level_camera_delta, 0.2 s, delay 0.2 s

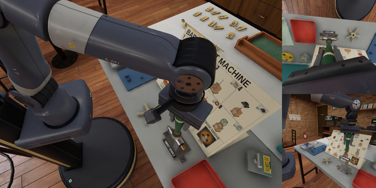R 63 413 183, 1 100 1, -75 0 66, 31. Base. Camera 646, -9 82 57, 99 11 0

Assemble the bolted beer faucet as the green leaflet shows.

R500502501501600501469 B500500500
